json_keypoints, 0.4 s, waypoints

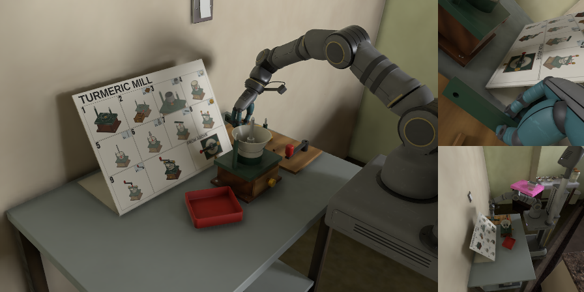R 575 -14 61, -1 -1 -100, 16 99 -1, 2, tips 13 33 102, 17 46 104, 4 49 105. Base. Camera -87 907 640, 55 -67 -50, -76 -65 5
{"arm": {"points": [575.7, -12.1, 180.8, 573.3, -24.5, 61.0, 576.8, -3.1, 60.6], "thumb": [13.5, 33.2, 102.4], "index": [17.2, 45.9, 103.8], "middle": [3.6, 49.1, 104.5]}, "base": [0.0, 0.0, 0.000]}

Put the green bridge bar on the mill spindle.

{"arm": {"points": [553.6, 19.1, 245.1, 546.0, 7.4, 125.5, 555.9, 24.7, 124.8], "thumb": [13.5, 42.7, 99.2], "index": [17.2, 40.9, 101.8], "middle": [3.5, 43.1, 102.5]}, "base": [0.1, -0.1, 0.000]}
